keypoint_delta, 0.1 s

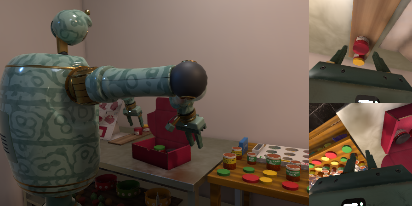R 151 288 970, 28 91 32, -69 -4 72, 30. L -126 334 1598, 21 94 27, -82 1 57, 76. Base. Camera 1273, 0 12 99, 100 4 0

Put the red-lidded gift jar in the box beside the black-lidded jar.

R500500500 L506528508501499502501500502 B500500500
